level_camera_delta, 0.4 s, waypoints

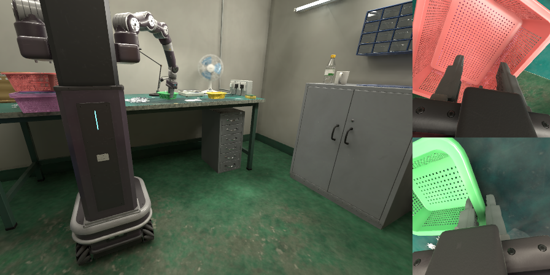R -293 181 1580, -18 96 20, 65 27 -71, 17. L -920 -51 1142, 0 100 0, 79 0 61, 50. Base. Camera 963, 1 32 95, 100 -2 0

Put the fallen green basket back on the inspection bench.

R498500501500500500492 L500500501 B500500500
